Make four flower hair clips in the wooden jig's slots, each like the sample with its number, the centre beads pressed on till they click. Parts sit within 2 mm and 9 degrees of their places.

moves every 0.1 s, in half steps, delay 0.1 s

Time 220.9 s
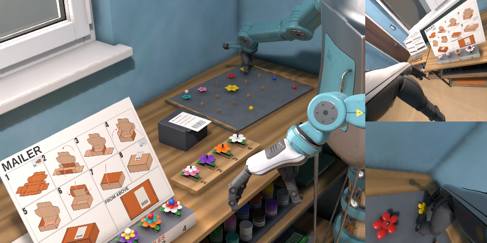C529 R552742774500600500517500599012t517527607i518566608m506543574e589666696 L534672471500600499600500502096t515512623i521394624m504394625e625610444

Rt500502500i500495500
Rt501503500i500500499
Ri500501499
Rt500501499i500497499m500500499
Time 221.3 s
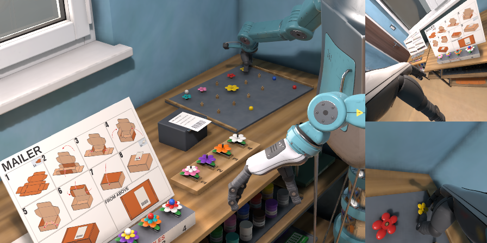C529 R552742774500600500517500599010t518529607i518565608m506543574e589666696 L534672470500600500600500502096t515512623i521394624m504394625e625610444

Rt500501498i501494498m500500497
hold
Rt500502499m500500497
Rm500500497
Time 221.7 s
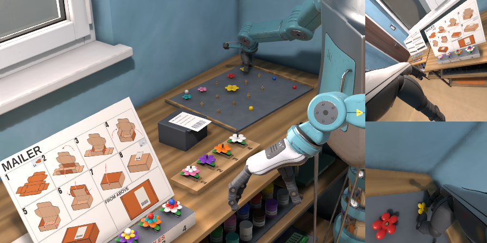C529 R552742774500600500517500599010t518529606i518563608m506543570e589666696 L534672471500600500600500502096t515512623i521394624m504394625e625610444

Rm500500497
Rt500502499m500500497
R500498500
R498484499m500500497
